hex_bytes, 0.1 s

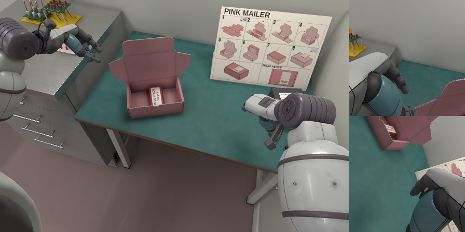R 282 617 411, 31 94 16, -52 3 85, 84, tips 21 -13 152, 21 128 153, 9 55 93. L -276 512 631, 62 78 10, 16 0 -99, 17, tips 22 -32 153, 23 -84 155, 9 -54 93. Base. Camera 740, 0 82 58, 100 0 0

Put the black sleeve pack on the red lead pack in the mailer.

76071E84A8397DD8CA4B6800800800800800800800800800800800800800800800DC9800800800800800800800800800800800800
